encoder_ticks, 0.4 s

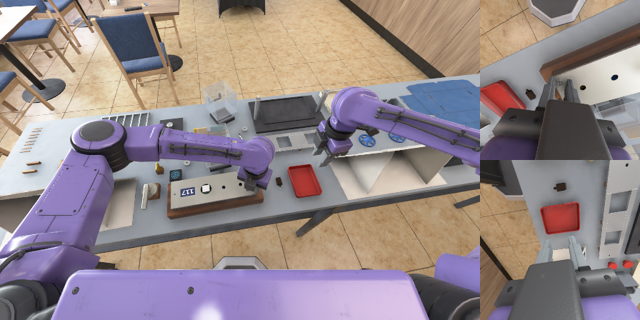R joints 107 64 71 117 -54 -101 -18, 447 -254 185, 0 0 -100, 98 19 0, 34. L joints 85 13 78 102 -70 -93 -86, 388 -45 85, 0 0 -100, 40 92 0, 22. Torso joints 840. Base. Head 0 57. Camera 120 0 682, 54 0 -84, 0 -100 0
3264,2781,2856,3384,1430,904,1842,34,3016,2196,2938,3204,1257,985,1074,22,840,0,0,2048,2048,2700

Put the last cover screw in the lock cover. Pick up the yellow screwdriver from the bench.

3254,2763,2860,3372,1426,911,1805,34,3063,2207,2968,3227,1325,944,1094,22,840,0,0,2048,2048,2699
